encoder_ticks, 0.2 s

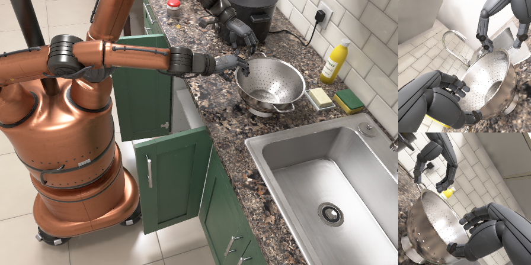R joints -65 79 16 38 20 16 -47, 235 579 1069, 4 58 -81, 0 81 58, 37, tips 13 15 104, 18 64 105, 3 64 105, -10 65 102. L joints 49 -3 -48 105 74 56 -109, 130 650 1068, 34 19 -92, -77 -50 -39, 37, tips 13 -15 104, 18 -64 105, 3 -64 105, -10 -65 102. Torso joints 44. Camera 934 151 1735, -58 27 -77, 32 94 9
1312,2945,2231,2485,2277,2226,1516,37,13,15,104,18,64,105,3,64,105,-10,65,102,2609,2011,1502,3239,2888,2683,805,37,13,-15,104,18,-64,105,3,-64,105,-10,-65,102,44

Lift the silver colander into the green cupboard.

1308,2978,2231,2466,2273,2214,1514,35,13,16,104,18,63,105,3,63,105,-10,63,102,2608,2044,1496,3258,2937,2683,756,36,13,-16,104,18,-63,105,3,-64,104,-11,-65,102,44
